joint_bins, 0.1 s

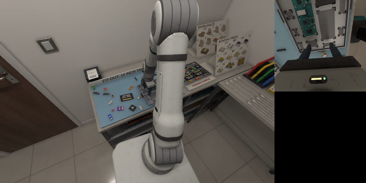R joints 13 26 125 -1 29 75, 471 -95 58, 0 0 -100, -100 -5 0, 64. Torso joints 492. Base. Head -17 52. Camera -4 128 697, 59 -18 -78, -29 -96 0

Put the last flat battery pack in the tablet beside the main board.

117 128 128 127 128 143 149 128 128 128 128 128 128
